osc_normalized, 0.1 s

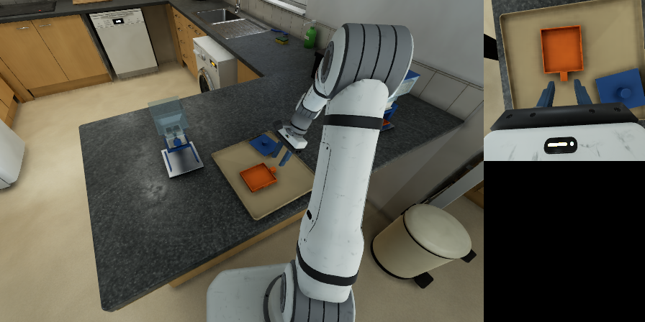R 523 -55 978, -14 35 -92, 93 37 0, 38. Camera 2 141 1568, 66 -7 -74, -11 -99 0

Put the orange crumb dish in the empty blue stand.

[-0.004, 0.019, -0.056, 0.000, 0.000, 0.000, 0.31]
